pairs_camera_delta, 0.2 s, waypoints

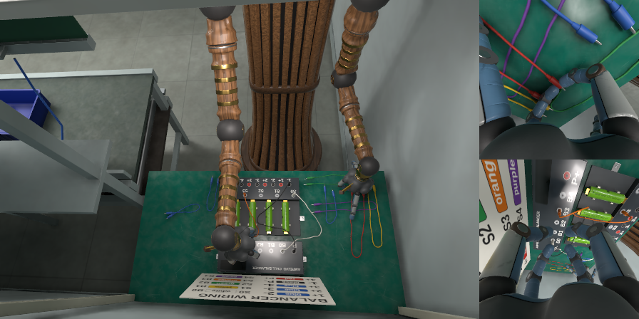R 23 347 1178, 25 35 90, 56 -81 16, 40, tips 0 -30 179, 30 0 179, 0 30 179, -29 0 179. L 561 153 1475, 9 44 89, -98 -13 17, 8, tips 0 14 162, 146 0 158, 0 -14 162, -146 0 157. Base. Camera 1466, -10 -39 -92

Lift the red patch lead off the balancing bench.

R: position x=+0 y=+0 z=+0 rotation rx=+0.3 ry=+0.5 rz=-0.3 grip=-1 thumb thumb_x=+0 thumb_y=+1 thumb_z=+0 index index_x=-1 index_y=+0 index_z=+0 middle middle_x=+0 middle_y=+0 middle_z=+0 ring ring_x=+0 ring_y=+0 ring_z=+0 | L: position x=+0 y=+0 z=+2 rotation rx=+0.1 ry=-0.1 rz=+0.0 grip=-8 thumb thumb_x=+0 thumb_y=-11 thumb_z=-9 index index_x=-11 index_y=+0 index_z=+9 middle middle_x=+0 middle_y=+17 middle_z=-14 ring ring_x=+11 ring_y=+0 ring_z=+8 | base forward=+0 left=+0 turn_left=+0.0
